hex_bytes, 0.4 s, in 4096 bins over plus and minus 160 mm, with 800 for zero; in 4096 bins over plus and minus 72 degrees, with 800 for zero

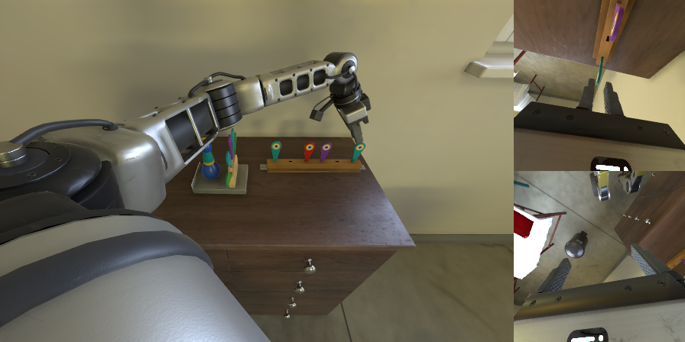R 308 94 -48, 0 100 0, -71 0 70, 110. L 287 323 483, 50 87 -1, 0 0 100, 18. Base. Head 45 44. Camera 446, 0 69 72, 100 0 0

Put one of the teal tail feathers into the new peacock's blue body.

8008008008008008000008057F8874800800800D58800800800800800
